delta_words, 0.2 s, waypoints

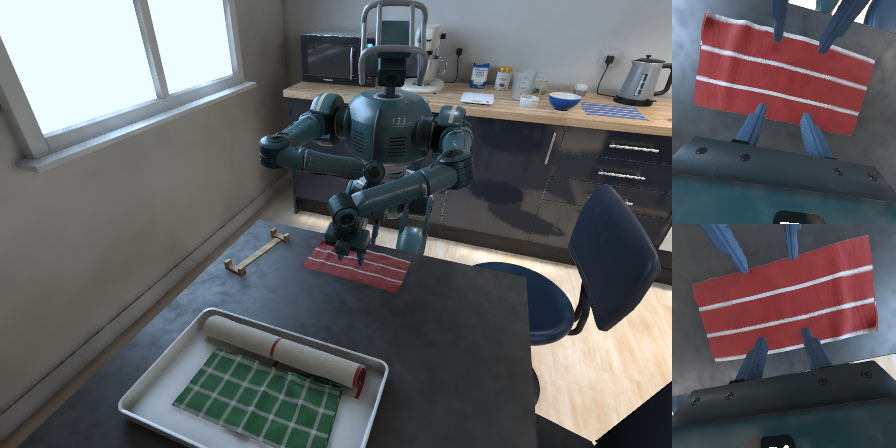R 84 647 925, -13 94 -31, -92 0 38, 48. L 43 641 828, 13 94 31, 93 0 -38, 48. Base. Camera 705, 0 54 84, 100 0 0

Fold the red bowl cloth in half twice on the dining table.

R left 1 down 9 tipaway 0 L left 1 down 11 tipaway 0
